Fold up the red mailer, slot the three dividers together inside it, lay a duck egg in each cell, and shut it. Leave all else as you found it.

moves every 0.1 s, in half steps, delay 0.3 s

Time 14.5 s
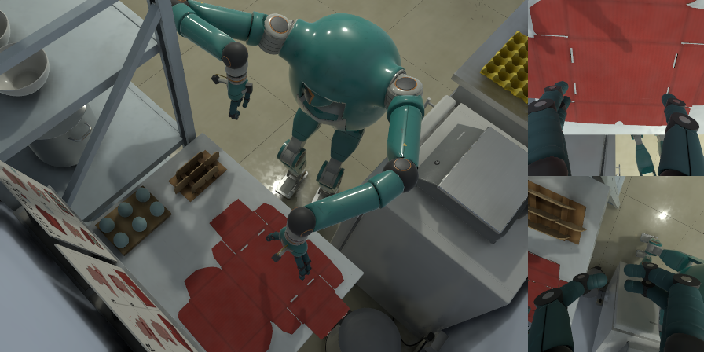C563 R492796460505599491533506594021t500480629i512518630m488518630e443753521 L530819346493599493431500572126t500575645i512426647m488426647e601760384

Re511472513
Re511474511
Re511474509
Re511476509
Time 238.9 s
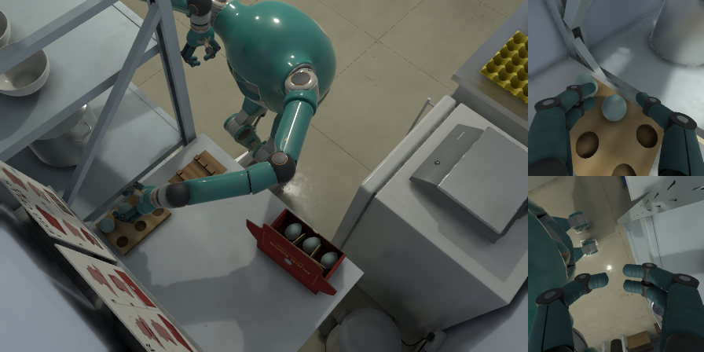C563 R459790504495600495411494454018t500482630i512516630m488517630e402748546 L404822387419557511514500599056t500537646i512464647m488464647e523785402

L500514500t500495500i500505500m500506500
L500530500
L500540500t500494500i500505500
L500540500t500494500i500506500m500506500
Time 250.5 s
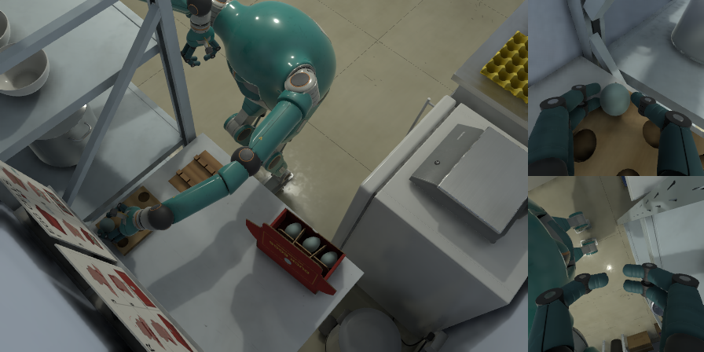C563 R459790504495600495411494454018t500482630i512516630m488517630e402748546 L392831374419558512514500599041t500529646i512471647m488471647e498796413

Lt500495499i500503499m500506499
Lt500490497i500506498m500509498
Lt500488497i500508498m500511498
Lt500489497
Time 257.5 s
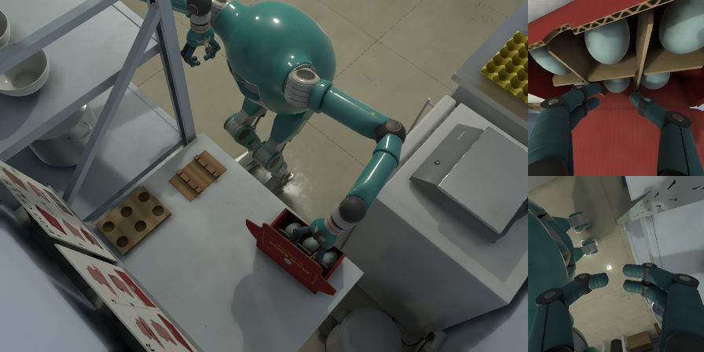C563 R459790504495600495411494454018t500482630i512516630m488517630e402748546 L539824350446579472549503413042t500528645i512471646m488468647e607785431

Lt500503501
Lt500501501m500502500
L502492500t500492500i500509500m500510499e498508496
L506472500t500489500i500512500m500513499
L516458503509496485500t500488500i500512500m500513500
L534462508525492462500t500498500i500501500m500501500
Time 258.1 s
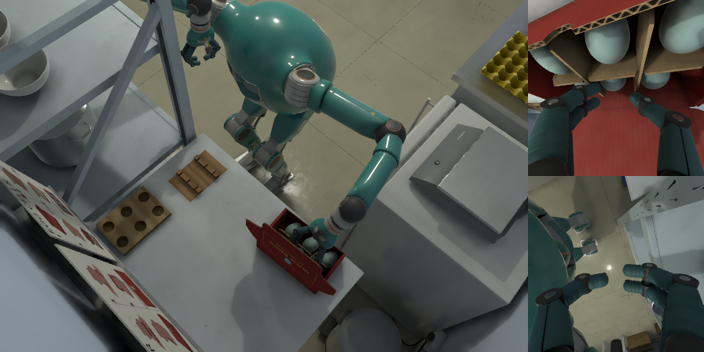C563 R459790504495600495411494454018t500482630i512516630m488517630e402748546 L539824350446579473549504413041t500529645i512471646m488470647e607785431

L544478509534488444500t500495498i500504499m500504499
L548500509536486436500t500499500i500501500m500501500
L544512509530488446500t500495499i500504499m500505499
L536514508518492465500t500493498i500506498m500506498
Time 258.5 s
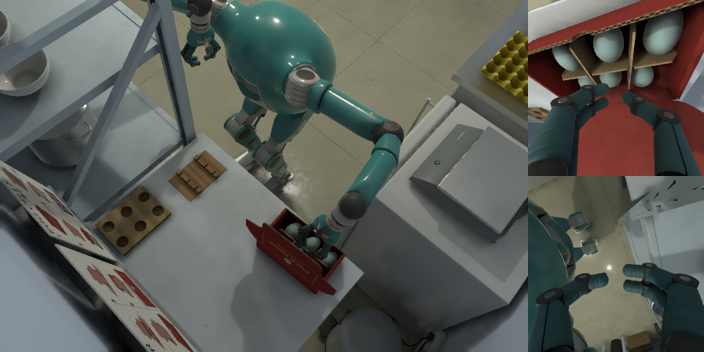C563 R460790504495600495411493454018t500482630i512516630m488517630e402748546 L545817352462591481553504415020t500518645i512481647m488481647e604781428

L524510506507496484500t500501500i500500501m500501500
L512504503t500498500i500502500m500502500
Lt500503502i500500501m500500501
Lt500499500i500501500
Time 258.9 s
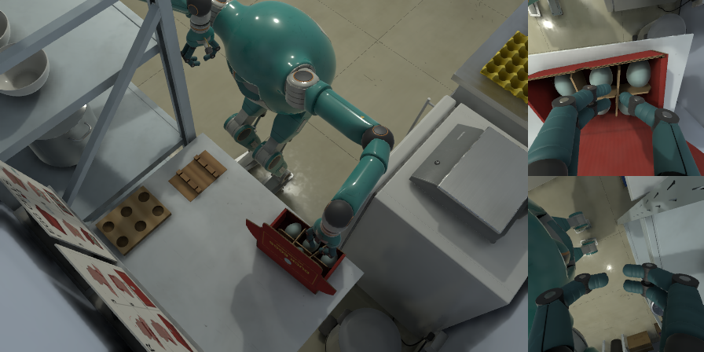C563 R459790504495600495411494454018t500482630i512516630m488517630e402748546 L554819354494600496560500420009t500512644i512486645m488486645e594775420

Lt500502501i500499501m500498501
L500506500i500500501m500500501
L502516500
L502524498i500501500m500501500
L500526498
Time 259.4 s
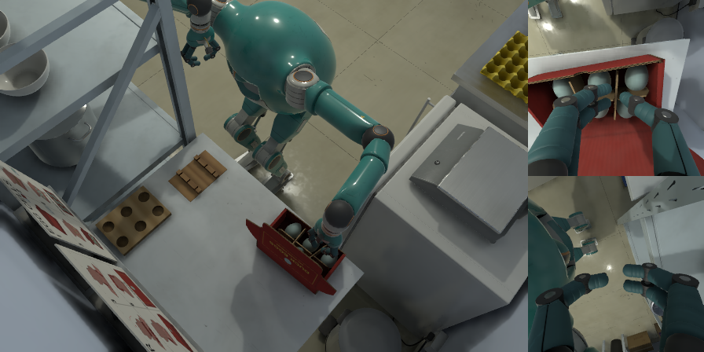C563 R459790504495600495411494454018t500482630i512516630m488517630e402748546 L555819354495600496560500420012t500514645i512485647m488485646e594775420

L500524500
L500520500
L500512500
L500506500
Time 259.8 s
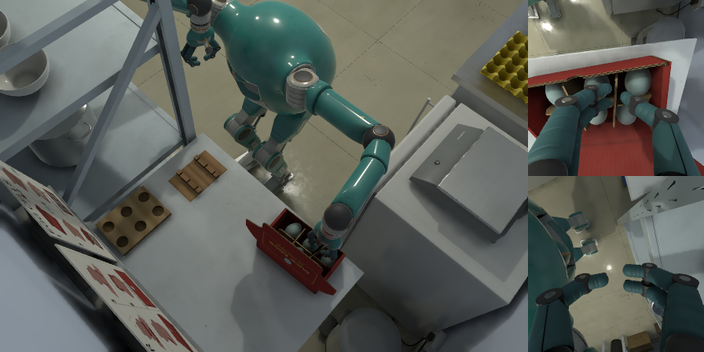C563 R459790504495600495411494454018t500482630i512516630m488517630e402748546 L555824354495600496560500420012t500515645i512486647m488486647e595776420

L500502500
hold
hold
Lt500495500i500505500m500505500
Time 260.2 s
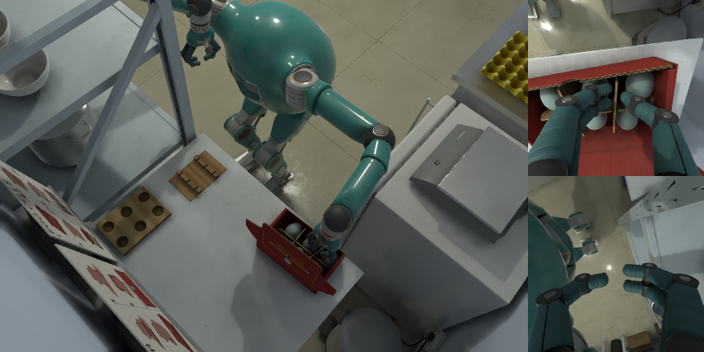C563 R459790504495600495411494454018t500482630i512516630m488517630e402748546 L555826354495600496560500420012t500515645i512486647m488486647e595776420

hold
Lt500495500i500506500m500505500
Lt500495500i500506500m500506500
Lt500495500i500505500m500505500
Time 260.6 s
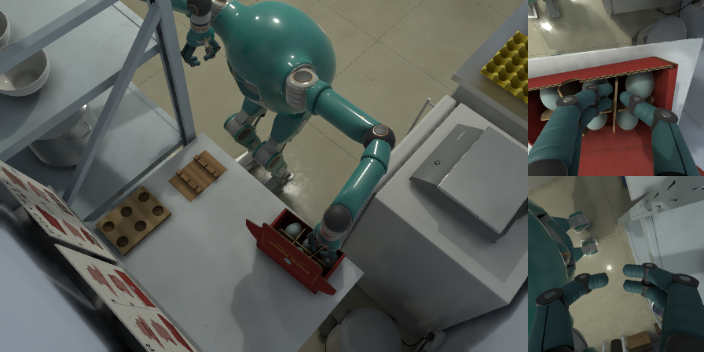C563 R459790504495600495411494454018t500482630i512516630m488517630e402748546 L555826354495600496560500420008t500513645i512488647m488488647e595776420

Lt500498499i500502499m500501499
Lt500495497i500504497m500503497
L498502500502496500500t500492495i500506496m500506496
L496500500502490500500
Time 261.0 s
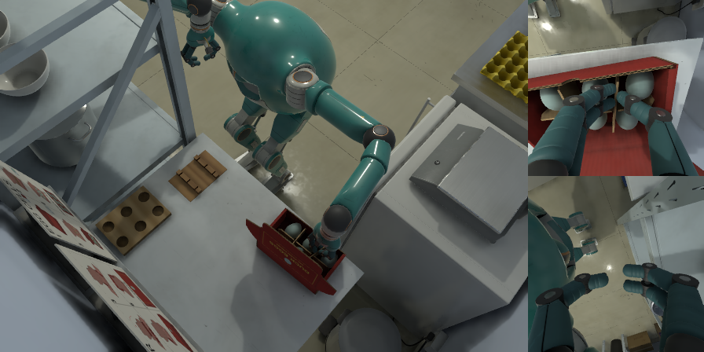C563 R459790504495600495411494454018t500482630i512516630m488517630e402748546 L555826354495600496560500420000t500509646i512493648m488492648e595776420

L496500500500488498500
L496500500500488500500i500506498m500506498
L496500500500490500500e500508498
L496500500500490500500
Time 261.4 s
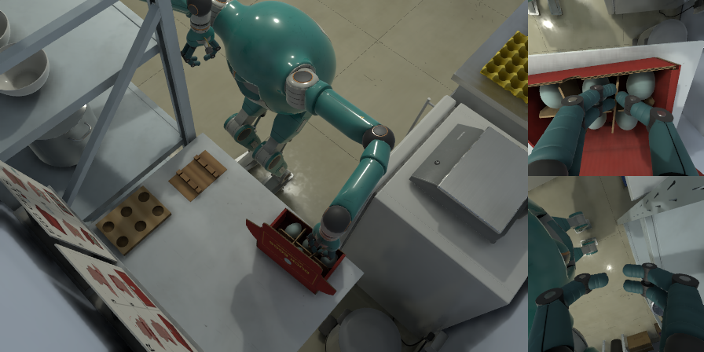C563 R459790504495600495411494454018t500482630i512516630m488517630e402748546 L555827354495600497564501423000t500508645i512493646m488492646e595776420

L494500500500488500500
L496500502500488500500
L496500502500488500500
L496500500500488500500
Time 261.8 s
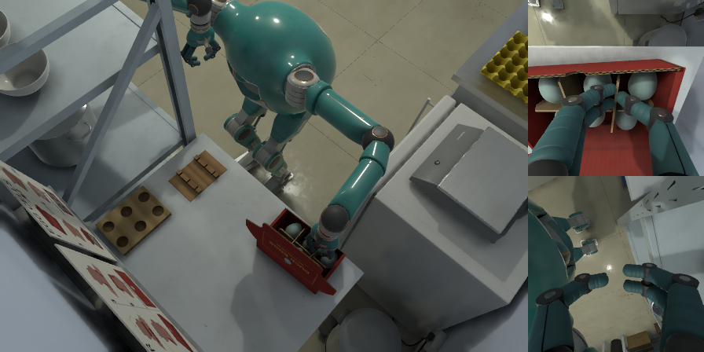C563 R459790504495600495411494454018t500482630i512516630m488517630e402748546 L554827354496600497570500428000t500509645i512493646m488492646e594777420

L496500500500488500500
L496500500500490500500
L496502500
hold
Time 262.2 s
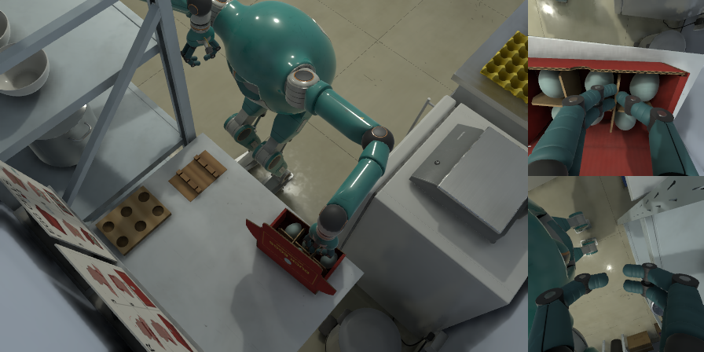C563 R460790504495600495411494454018t500482630i512516630m488517630e402748546 L553826354496600496576500435000t500509645i512494646m488492646e594776419

hold
L500500500i500504498
Lt500496499i500502499m500503499
Lt500501500i500499500m500499500
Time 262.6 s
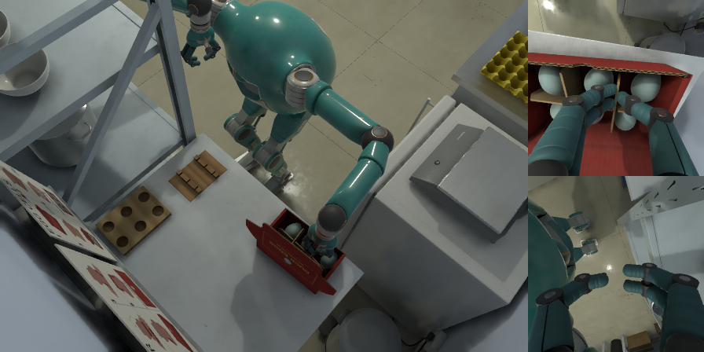C563 R459790504495600495411494454018t500482630i512516630m488517630e402748546 L553827354496600496578500438000t500509645i512494646m488492646e594776419

Lt500502500i500499500m500498500
Lt500503500i500497500m500497500
Lt500503500i500496500m500496500
Lt500503500i500495500m500496500
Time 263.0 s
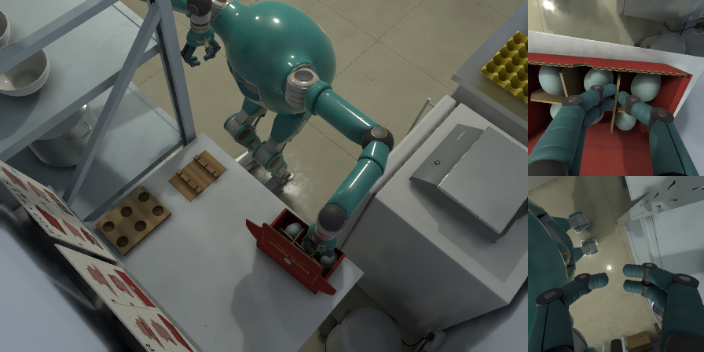C563 R459790504495600495411494454018t500482630i512516630m488517630e402748546 L553826354496600496578500438001t500510645i512493646m488491647e594776419

Li500495501
Li500495501
Li500495501
hold
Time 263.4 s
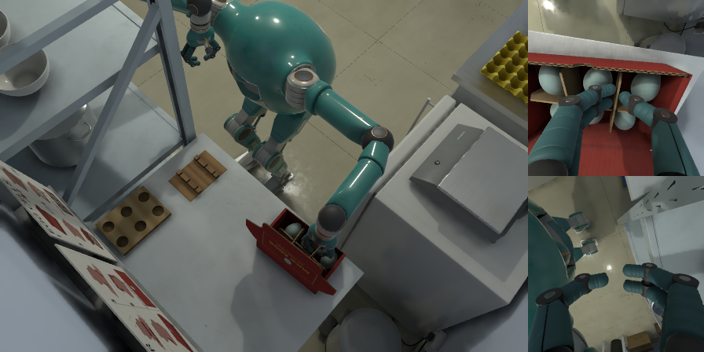C563 R459790504495600495411494454018t500482630i512516630m488517630e402748546 L553826354496600496578500438007t500514645i512491645m488487646e594776419

Li500495502
Li500495502
hold
Li500495502
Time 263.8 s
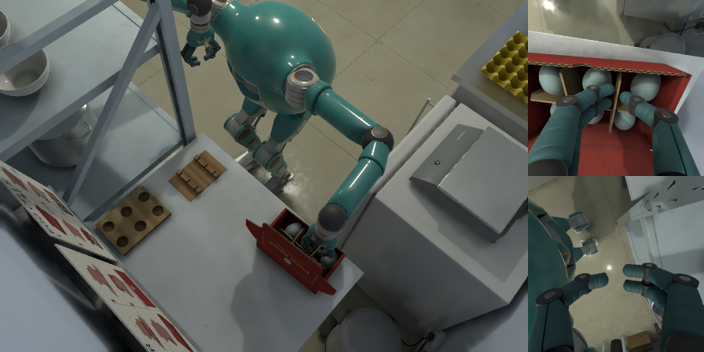C563 R459790504495600495411494454018t500482630i512516630m488517630e402748546 L553826354496600496578500438009t500514645i512489645m488486646e594776419

L500494500
L500484500
L498476500498512498500
L496476502498534496500i500500499
L490480501498558494500t500501500i500501499m500499500
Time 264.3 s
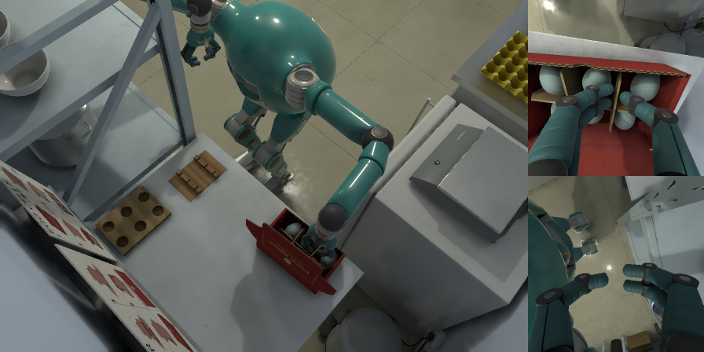C563 R459790504495600495411494454018t500482630i512516630m488517630e402748546 L553826354496600496578501438011t500514645i512487646m488486646e594776419

L486486503501576492500
L482490503501584492500
L480496505501588490500
L480500505503588490500
